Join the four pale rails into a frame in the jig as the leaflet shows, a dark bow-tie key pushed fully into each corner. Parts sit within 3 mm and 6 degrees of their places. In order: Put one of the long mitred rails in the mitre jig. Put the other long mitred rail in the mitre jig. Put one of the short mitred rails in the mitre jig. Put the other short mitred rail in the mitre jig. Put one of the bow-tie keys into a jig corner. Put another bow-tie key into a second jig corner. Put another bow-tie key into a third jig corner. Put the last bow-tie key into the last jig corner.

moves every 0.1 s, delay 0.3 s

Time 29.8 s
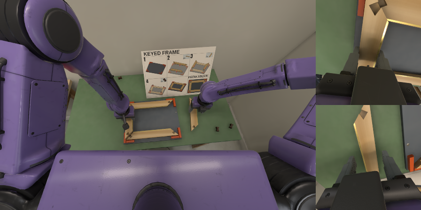C564 R557664319499600500400499507062e606545292 L458666306500600500600500510041e455528296 E500564

R499525501 L500513500
R500522500501501500500 L501513500
R500515499 L502512499
R500508499501500500460 L501511499
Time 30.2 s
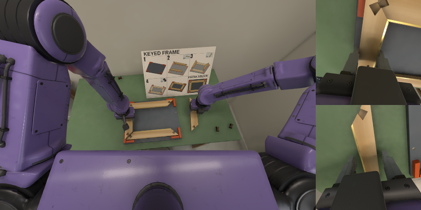C564 R557672319500600500400500507062e603549296 L458669306500600500600500509041e455530298 E500564

R499503500500500500460
R500501500500500500460 L500503500501500500500
R500501500500500500490
R500501500500500500490 L500501500500500500529
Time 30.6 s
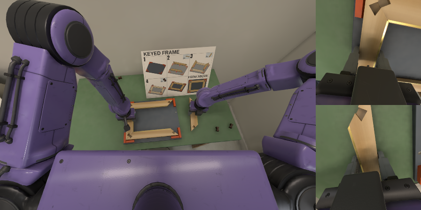C564 R557676319500600500400500507041e601553299 L458673306500600500600500509041e456534300 E500564

R500501500500500500490
L500500500
hold
R500499500 L500498500
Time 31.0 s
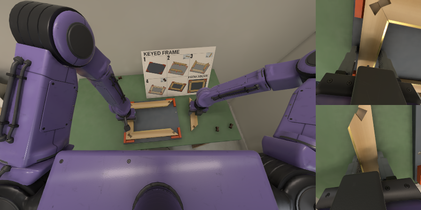C564 R557676319500600500400500507041e601553299 L458673306500600500600500509068e456535300 E500564

R500490500500501500500e506495494 L499491501
R499479500500503500500 L497482503500499500500
R495467499500512500500 L490476513500497500500
R491462498500522500500 L481476524500494500500
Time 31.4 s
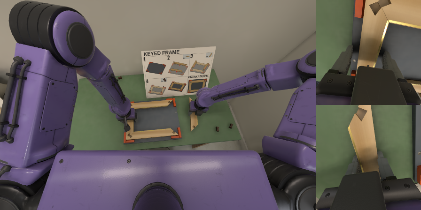C564 R557676319500600500400500507041e601553299 L458673306500600500600500509070e456535300 E500564

R486471497500533500500 L471483537500490500500
R483483497500539500500e486484502 L464491546500488500476
R482494497499542500500e482490508 L460497550500487500500
R482498497499543500500e479494510 L460500551500487500500
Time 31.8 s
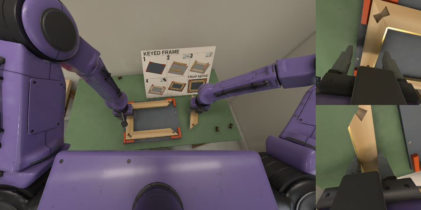C564 R555666319500600501402500522041e602547296 L454666311500600500599500513070e452529298 E500564

R482500497500543500500e478492510 L462506548500488501500
R482500496500543500500 L467513542500489501500
R482500496500543500500 L476520529
R482499497500543500500 L486524517501495500500
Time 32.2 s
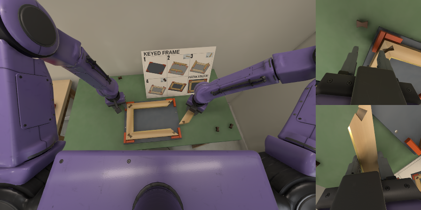C564 R550664318500600500423500563041e597542296 L443665327500600500596500527046e442530299 E500564

R483500497500543500500 L494519507501498500500
R483499497500543500500e474492506
R483499496500543501500e474493505
R482499496500543501500e473493504
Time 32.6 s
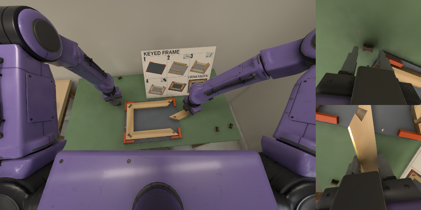C564 R544664317501600500461500592041e589539300 L435671336500600499594500535046e436537304 E500564

R482500496500543500500e470492503
R482501496500544500500e468492503
R482501496500544500500e467491501
R482501496500543500500e466492500
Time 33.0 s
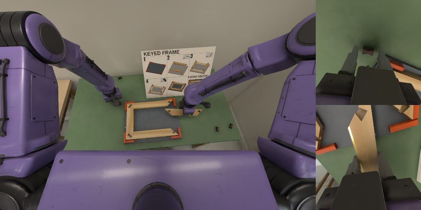C564 R539664316500600500508500600041e580537302 L435673336500600500594500535046e435540305 E500564

R482502497500543500500e465493499
R482502497500543500500e465494498
R483502497500543500500e464495497
R483503497500543500500e465496496
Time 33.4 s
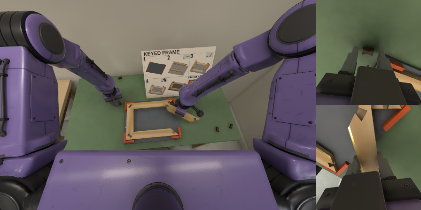C564 R533664315500600500554500584041e569534302 L435673336500600500594500535046e436540305 E500564

R483503496500542500500e466497495
R483503497501540501500e468499494
R486503497501535501500
R489502498500527500500
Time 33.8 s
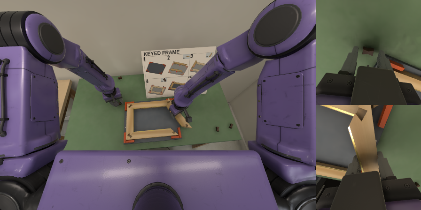C564 R527665314500600500587500550041e557532301 L435673336500600500594500535046e436540305 E500564

R494502498500517500500
hold
hold
R500499500500501500500
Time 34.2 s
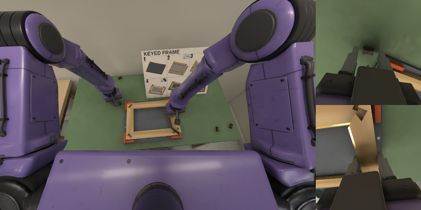C564 R523666313500600500599500514041e548532300 L435673336500600500594500535046e436540305 E500564

R500499500
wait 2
R501502500 L500503500
R502505500 L500506499
R502508500 L500506499
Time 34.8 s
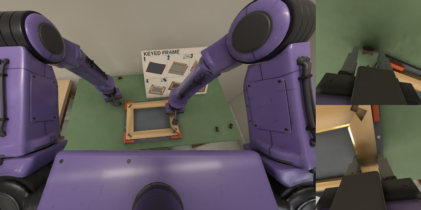C564 R522666313500600500600500509041e546532299 L435673336500600500594500535046e436540305 E500564

R501511500 L500504500500500500460
R500512500 L500501501500500500460
R499513499 L500500500500500500462
R499512499
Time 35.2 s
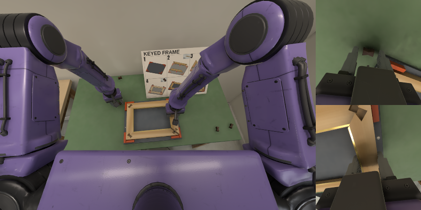C564 R523668313500600500600500509041e546533300 L435674336500600500594500535046e436541306 E500564

R499510499
R499506500 L500500500
R500503500500501500529 L500499500
R500501500 L500492500
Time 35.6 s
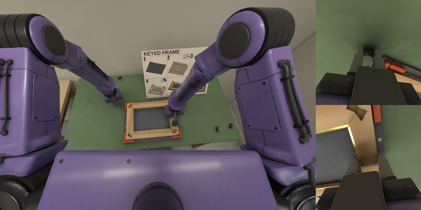C564 R523672313500600500600500509041e543536301 L435674336500600500594500535025e436541306 E500564

L501482500
L503469499500498500500
R501497499 L508461497500494500500
R503489499500498500500 L521466493500485500500
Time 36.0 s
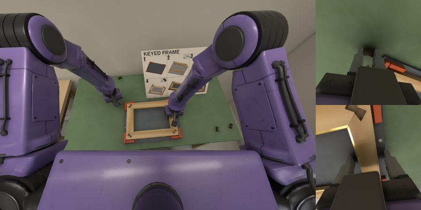C564 R522673313500600500600500509070e542537301 L435673336500600500594500535025e436541306 E500564

R508479497500495500500 L536478489500475500500
R524475494500487500500 L545492486499469500500
R541477489500478500500 L547499486500468500500
R557485485500470500500e537480494 L541503488500472500500
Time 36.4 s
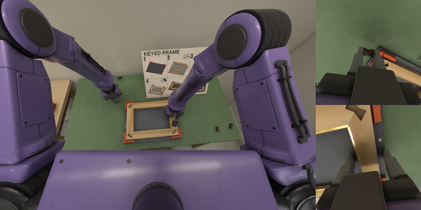C564 R523672312500600500600500509070e543537301 L439662335500600501590500543025e438532301 E500564

R564493482500465500476 L531504490500478500500
R568498480500463500500 L519504494500486499500
R569500479499462500500e496493494
R570500479499462500500e477500496 L503501499
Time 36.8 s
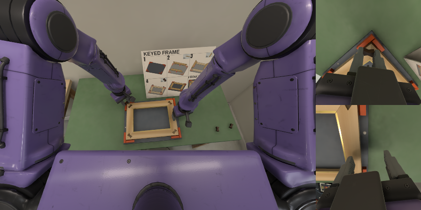C564 R536665309500600500594500533070e551529298 L452662331499600500571500571025e451530298 E500564

R570499480499462499500e479506500
R570499481500462499500e494509506
R570500482501462499500e512512510
R569505482501463500500e520519516
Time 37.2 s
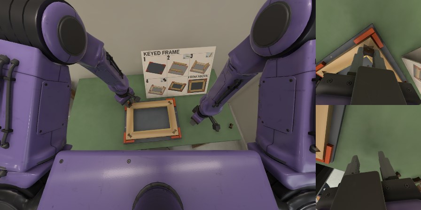C564 R558665303499600499572501569046e553527297 L456663330500600500564500577025e456530298 E500564

R564512482501465500500e521527520
R547520487500474499500
R529524492500483499500
R514520496
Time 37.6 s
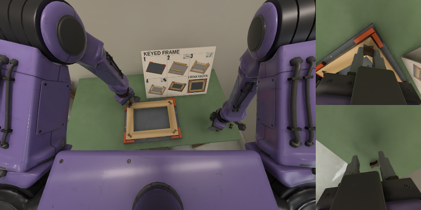C564 R580666297499600500538500592046e553530300 L456663330500600500564500577025e455530298 E500564

hold
hold
hold
hold
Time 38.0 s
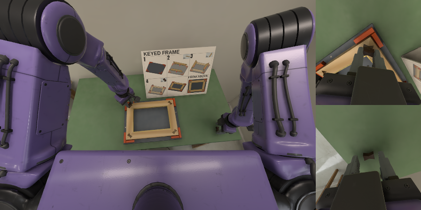C564 R590673294499600500520500598046e558540306 L456663330500600500564500577025e455530297 E500564

R499500500
hold
hold
R499500500
hold
